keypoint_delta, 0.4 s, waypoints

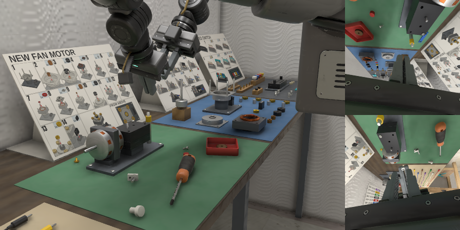R -31 129 880, -43 77 -47, 87 21 -45, 18. L -56 164 845, 14 77 62, -87 -20 45, 3. Base. Camera 345, 0 26 96, 100 1 0

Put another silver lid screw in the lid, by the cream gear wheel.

R485523485504502500505501500 L500500500503501498495500502 B500500500
